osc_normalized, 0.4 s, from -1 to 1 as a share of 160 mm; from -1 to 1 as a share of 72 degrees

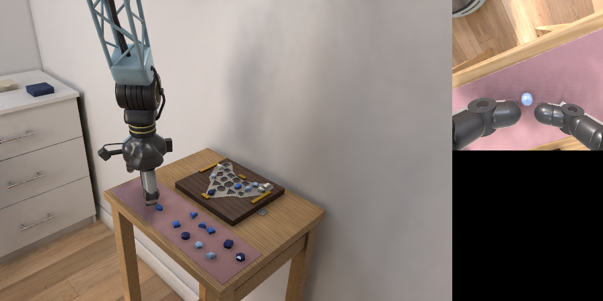R 640 195 904, 0 0 -100, 55 84 0, 12, tips 0 -19 157, 30 125 157, 0 17 160, -30 124 157. Camera 155 -405 1449, 70 53 -48, 61 -79 3

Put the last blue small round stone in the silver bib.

[0.005, -0.001, -0.052, 0.000, 0.000, -0.014, 0.84, 0.000, 0.000, 0.000, 0.000, 0.000, 0.000, 0.000, 0.000, 0.000, 0.000, 0.000, 0.000]
